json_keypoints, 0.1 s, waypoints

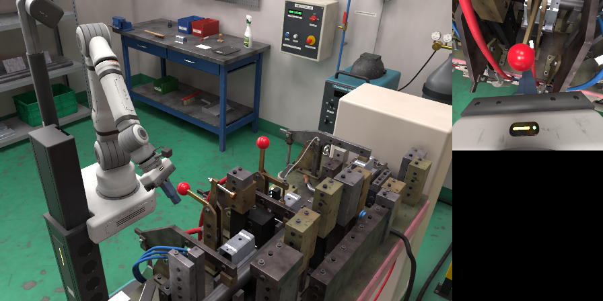R 27 -385 1176, 19 -57 -80, -94 -34 1, 0. Base. Camera -597 -1150 1933, 64 58 -51, 68 -74 2
{"arm": {"points": [4.0, -316.7, 1272.1, 36.6, -381.2, 1175.8, 17.8, -388.0, 1176.1]}, "base": [0.0, 0.0, 0.000]}

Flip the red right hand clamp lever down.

{"arm": {"points": [7.9, -319.5, 1279.0, 40.9, -383.8, 1182.6, 21.6, -390.8, 1182.9]}, "base": [0.0, -0.1, -0.001]}
